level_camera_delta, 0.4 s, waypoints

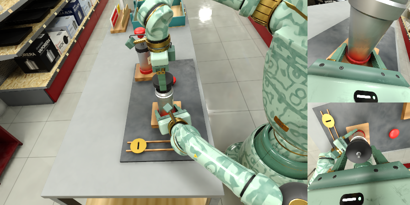R -21 411 482, 0 100 0, 0 0 100, 71. L -21 577 482, -27 36 89, 96 0 29, 70. Base. Camera 1383, -9 73 67, 99 12 0

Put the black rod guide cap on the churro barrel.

R499519500500500500488 L500502500500500499489 B500500500
